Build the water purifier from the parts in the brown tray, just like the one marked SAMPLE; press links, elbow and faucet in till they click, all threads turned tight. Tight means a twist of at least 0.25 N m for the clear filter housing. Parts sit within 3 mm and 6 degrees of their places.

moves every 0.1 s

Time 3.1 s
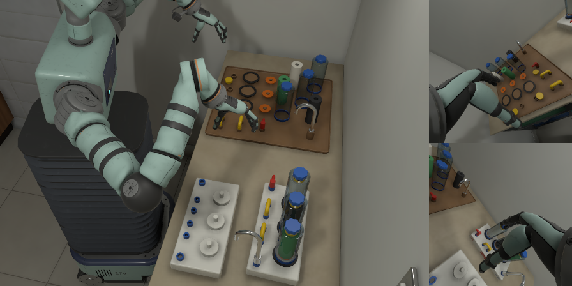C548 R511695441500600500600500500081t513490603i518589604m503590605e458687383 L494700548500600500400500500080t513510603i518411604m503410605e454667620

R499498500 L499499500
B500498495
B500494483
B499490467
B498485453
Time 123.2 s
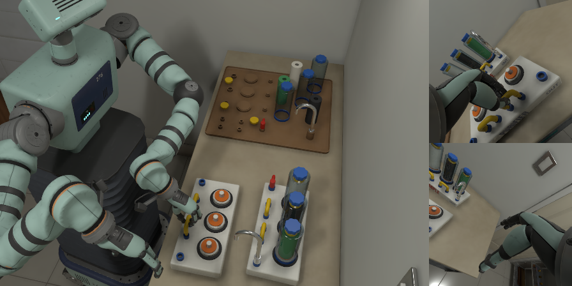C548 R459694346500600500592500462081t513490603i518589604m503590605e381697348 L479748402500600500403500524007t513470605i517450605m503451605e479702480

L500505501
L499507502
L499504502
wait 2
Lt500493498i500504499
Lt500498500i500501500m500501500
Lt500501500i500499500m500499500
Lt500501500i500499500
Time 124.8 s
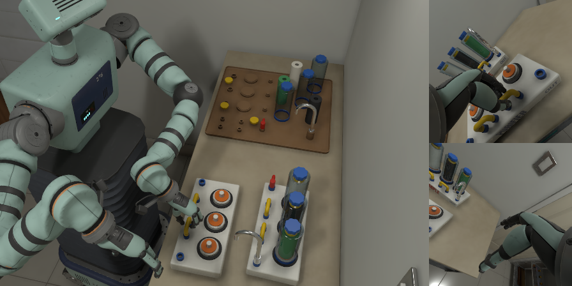C548 R459694346500600500592500462081t513490603i518589604m503590605e381697348 L480751402500600500403500524016t513475605i517447605m503446606e479703480

L499493501500499500500
L499489501500497500500e500489495
L499491501
hold
hold
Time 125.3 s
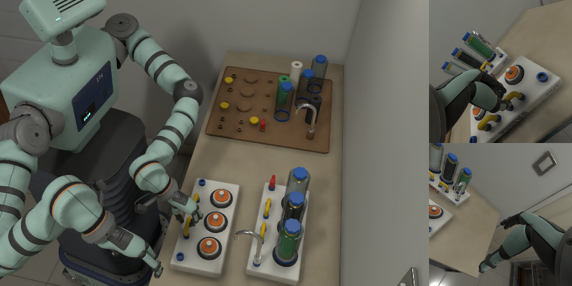C548 R459694346500600500592500462081t513490603i518589604m503590605e381697348 L479748401500600500402500522016t513476605i517447605m503446606e479700479

Lt500495499i500502500m500504499
Lt500493499i500505500m500506499
Lt500494500m500506500
Lt500496500i500505500m500505500
Lt500496500i500505500m500505500
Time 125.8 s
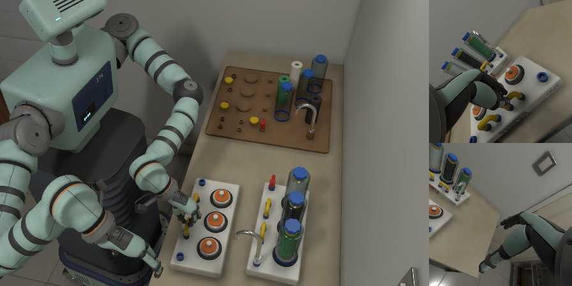C548 R459694346500600500592500462081t513490603i518589604m503590605e381697348 L479748402500600500402500522003t513469604i517452605m503453605e479700479

Lt500496500i500505500m500505500
Lt500496500i500505500m500504500
L499502502t500499500i500502500m500501500
L499507502t501488496i499509497m500505498e498498498
L499510502t502483493i499513494m501506497e499495497
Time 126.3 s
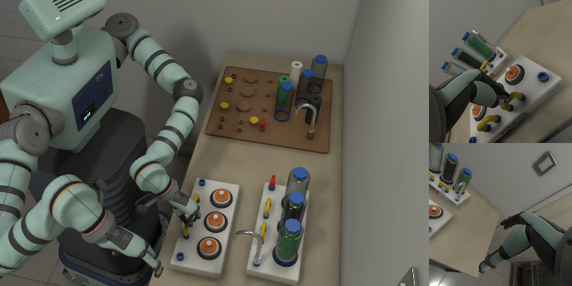C548 R459694346500600500592500462081t513490603i518589604m503590605e381697348 L480749402500600500402500522000t512466605i517459605m503458604e479699479

L498512502t502486494i499508496m500505499e498500497
L498512502t501491497i500503498m500503500e498505498
Lt501493498i500502499
Lm500503501
hold
L498511502
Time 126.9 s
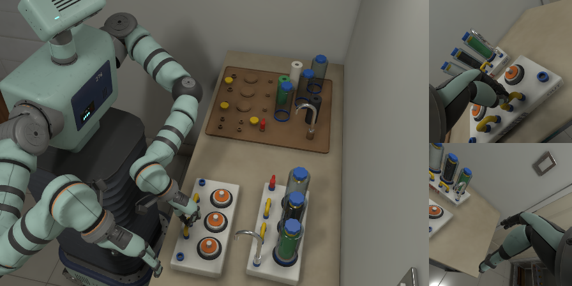C548 R459694346500600500592500462081t513490603i518589604m503590605e381697348 L480749401501600500402500522000t512466605i518458605m503458604e479697478

L498505502
L497499502m501502501
L497498502t501497499i499500500m500498501
Lt501506500i500493500m500492500
Lt501511500i500488500m500488500
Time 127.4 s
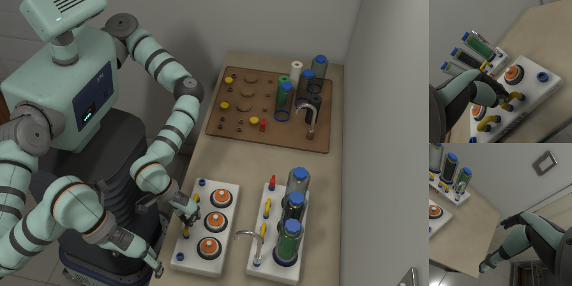C548 R459695346500600500592500462081t513490603i518589604m503590605e381697348 L480749401500600500402500522000t512465604i518456606m503456604e479697478

Li500488500m500488501
L500498502t500507500i500493500m500494501
hold
hold
L499500501
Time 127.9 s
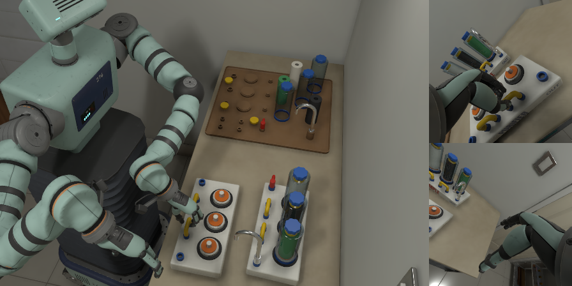C548 R459694346500600500592500462081t513490603i518589604m503590605e381697348 L480749402500600500402500522017t513476604i518446605m503445606e479697478

L499505501
L499509502
L499507502
hold
hold
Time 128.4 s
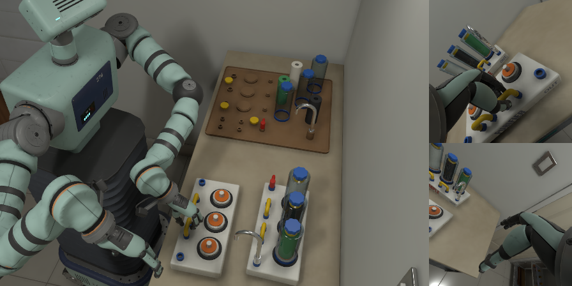C548 R459694346500600500592500462081t513490603i518589604m503590605e381697348 L479752402500600500402500522017t513476604i518446605m503445606e479699478

Lt500498500i500503500m500504500
Lt500496500i500505500m500506500
Lt500496500i500505500m500506499
Lt500496500i500505500m500506499
Lt500496500i500500499m500501499
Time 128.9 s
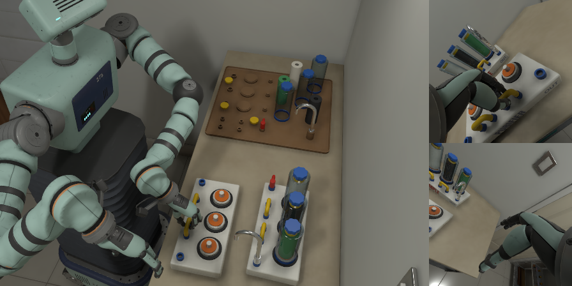C548 R459694346500600500592500462081t513490603i518589604m503590605e381697348 L480752402500600500402500522009t513472605i518450606m503450606e479699478

Lt500498499i500503499m500502499
Lt501493497i499506498m501503498
Lt501488496i499510497m501506498
Lt501487495i499511496m500506497
L499497502
L499496502
L499495501t501488496
L499494502
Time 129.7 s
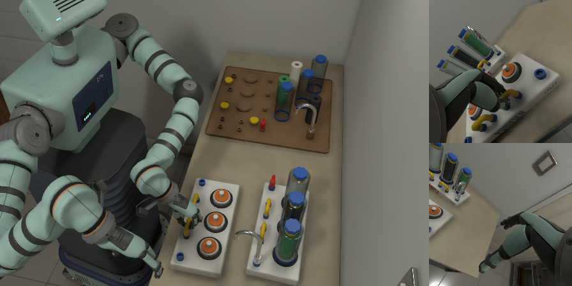C548 R459695345500600500592500462081t513490603i518589604m503590605e381697348 L480752401500600500402500522007t513471604i517451605m503451605e479699478

hold
hold
L499496502t501490497i500507498m501504499
L499497502t500497499i500502499m500501499
Lt500501500i500499500m500499500
L499496502t500501500i500499500
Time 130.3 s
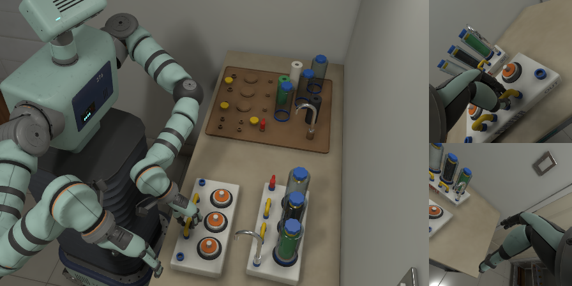C548 R459694346500600500592500462081t513490603i518589604m503590605e381697348 L479752402500600500402500522009t513472604i517449606m503449606e479699479

L499487502t500502500i500499500m500498500
L501478504t500500499i500501500m500501500
L508477516t500503500i500497500m500497500
L516480530500501500500t500509501i500491500m500491500
L522487541500502500500
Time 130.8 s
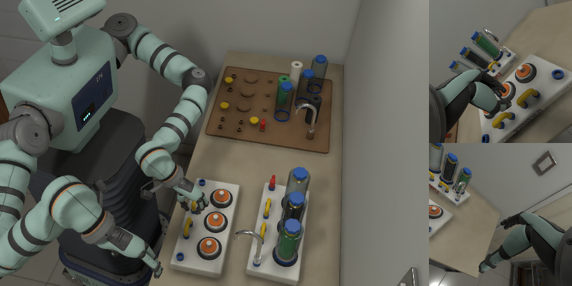C548 R459695345500600500592500462081t513490603i518589604m503590605e381697348 L484742410500600499403500523021t513478604i517444606m503443606e486694485

L526494546501503500500
L526497547501503500500t500503500i500497500
L525499548501502500500
L525500548501502500500
L526499547501502500500
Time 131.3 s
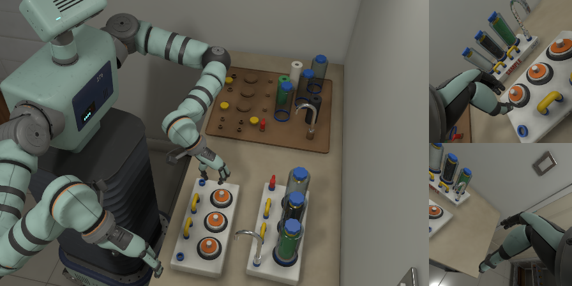C548 R459694346500600500592500462081t513490603i518589604m503590605e381697348 L497742433500600500404500527029t513482605i518439606m503439606e499694511

L526499547500503500500
L526499548500503500500
L526499548501502500500
L526499547501502500500
L525499546500502500500
